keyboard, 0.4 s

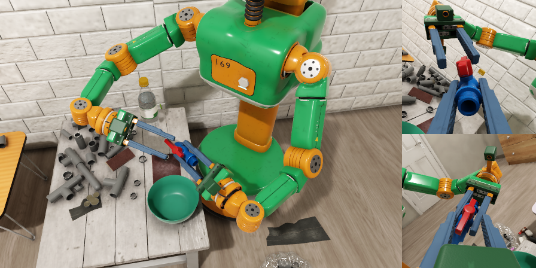R -87 565 462, 92 19 -34, -38 55 -74, 36. L -47 590 468, -65 -2 76, 62 -60 51, 28. Camera 839, 0 75 66, 100 0 0

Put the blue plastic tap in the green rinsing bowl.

R> a36 r21 w21 x1 L> a8 f19 s1 k6 l6 x28
